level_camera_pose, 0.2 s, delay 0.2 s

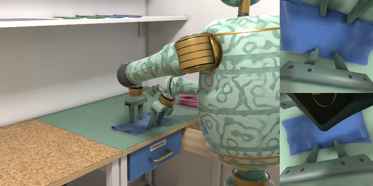R 66 494 1429, -36 88 29, 62 0 78, 50. L -17 498 1496, 1 100 0, -62 0 -78, 48. Base. Camera 1312, 0 24 97, 100 0 0
R516623607464588529562500578050 L496624624501600500438500422048 B500500500

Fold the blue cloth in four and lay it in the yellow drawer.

R516625607 L496625624
